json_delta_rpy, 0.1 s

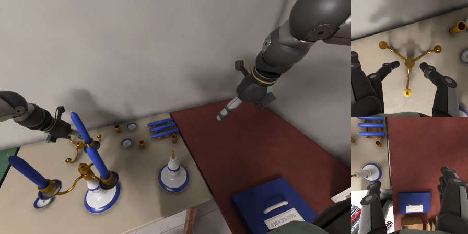R 433 -359 310, 33 -10 -94, 6 -99 13, 126, tips 0 -75 145, 23 74 147, 0 74 147, -23 74 147. L 728 253 91, 38 -14 -91, -35 -94 0, 44, tips 0 32 144, 23 -102 129, 0 -30 146, -23 -103 129. Base. Camera 134 -29 620, 71 -25 -66, -34 -94 0

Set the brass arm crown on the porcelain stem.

{"left": {"position": {"x": -1.2, "y": -0.5, "z": -9.5}, "rotation": {"roll": -0.4, "pitch": 0.3, "yaw": 0.0}}}
